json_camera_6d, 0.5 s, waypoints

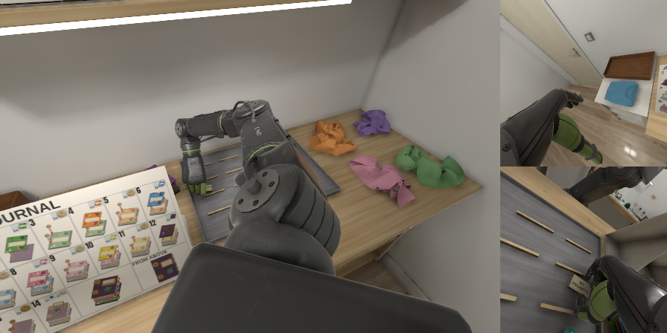R -167 83 786, 0 71 71, 21 69 -69, 18, tips 16 24 107, 17 70 107, 6 43 74, -10 40 66, -22 39 59. L -517 192 -54, 0 71 70, 97 18 -18, 96, tips 15 12 123, 21 -106 124, 4 -106 125, -13 -107 122, -28 -104 102. Base. Head -75 45. Camera 623, 0 -71 -70
{"right": {"position": [-0.167, 0.083, 0.786], "rotation": [0.978, -0.149, 0.147, 0.209, 0.692, -0.691], "gripper": 0.018, "thumb": [0.016, 0.024, 0.107], "index": [0.017, 0.070, 0.107], "middle": [0.006, 0.043, 0.074], "ring": [-0.010, 0.040, 0.066], "little": [-0.022, 0.039, 0.059]}, "left": {"position": [-0.517, 0.192, -0.054], "rotation": [0.258, -0.680, 0.687, 0.966, 0.181, -0.184], "gripper": 0.096, "thumb": [0.015, 0.012, 0.123], "index": [0.021, -0.106, 0.124], "middle": [0.004, -0.106, 0.125], "ring": [-0.013, -0.107, 0.122], "little": [-0.028, -0.104, 0.102]}, "base": [0.000, 0.000, 0.000], "head": [-1.309, 0.779]}

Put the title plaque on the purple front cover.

{"right": {"position": [-0.167, 0.085, 0.787], "rotation": [0.978, -0.149, 0.146, 0.209, 0.692, -0.691], "gripper": 0.017, "thumb": [0.016, 0.024, 0.106], "index": [0.017, 0.070, 0.107], "middle": [0.006, 0.043, 0.074], "ring": [-0.010, 0.040, 0.066], "little": [-0.021, 0.039, 0.059]}, "left": {"position": [-0.517, 0.192, -0.054], "rotation": [0.258, -0.680, 0.686, 0.966, 0.181, -0.184], "gripper": 0.096, "thumb": [0.015, 0.012, 0.123], "index": [0.021, -0.106, 0.124], "middle": [0.004, -0.106, 0.125], "ring": [-0.013, -0.107, 0.122], "little": [-0.028, -0.104, 0.102]}, "base": [0.000, 0.000, 0.000], "head": [-1.309, 0.779]}
